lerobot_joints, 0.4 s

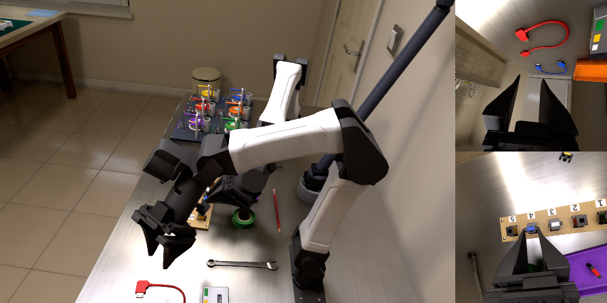R joints 73 32 92 42 122 -107, 311 100 869, 57 4 -82, -4 -100 -7, 24. L joints 1 -9 119 38 122 45, 386 361 940, 45 53 -72, -79 61 -5, 41. Camera 261 778 1511, 1 -81 -58, -100 -5 6
{"right_j1.pos": 73.4, "right_j2.pos": 32.5, "right_j3.pos": 92.4, "right_j4.pos": 41.7, "right_j5.pos": 122.1, "right_j6.pos": -106.7, "right_grip.pos": 32, "left_j1.pos": 0.6, "left_j2.pos": -9.0, "left_j3.pos": 119.4, "left_j4.pos": 38.2, "left_j5.pos": 122.3, "left_j6.pos": 45.1, "left_grip.pos": 55}

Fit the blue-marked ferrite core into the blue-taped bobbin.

{"right_j1.pos": 73.0, "right_j2.pos": 34.4, "right_j3.pos": 90.2, "right_j4.pos": 43.7, "right_j5.pos": 122.5, "right_j6.pos": -107.0, "right_grip.pos": 28, "left_j1.pos": 0.6, "left_j2.pos": -9.0, "left_j3.pos": 119.4, "left_j4.pos": 38.2, "left_j5.pos": 122.3, "left_j6.pos": 45.1, "left_grip.pos": 55}
